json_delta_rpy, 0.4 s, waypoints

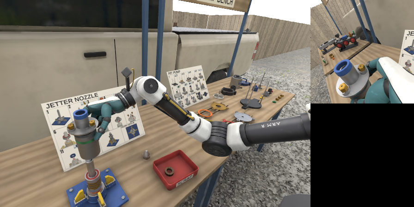R 638 -248 1091, 18 84 -52, 98 -21 0, 50, tips 16 12 125, 23 77 126, 6 77 125, -10 43 56, -22 42 51. Base. Camera 437 82 1377, 3 -88 -47, -100 -5 5

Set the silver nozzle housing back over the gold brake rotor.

{"arm": {"position": {"x": 5.6, "y": 0.2, "z": -87.3}, "rotation": {"roll": -0.2, "pitch": -0.3, "yaw": -1.4}, "grip": 0.37, "thumb": {"thumb_x": 6.4, "thumb_y": 44.6, "thumb_z": -13.4}, "index": {"index_x": -1.3, "index_y": -22.3, "index_z": -5.1}, "middle": {"middle_x": -0.3, "middle_y": -21.4, "middle_z": -7.1}, "ring": {"ring_x": -0.1, "ring_y": 0.2, "ring_z": -0.4}, "little": {"little_x": 0.4, "little_y": 0.0, "little_z": 0.1}}, "base": {"forward": 0.0, "left": -0.1, "turn_left": 0.0}}
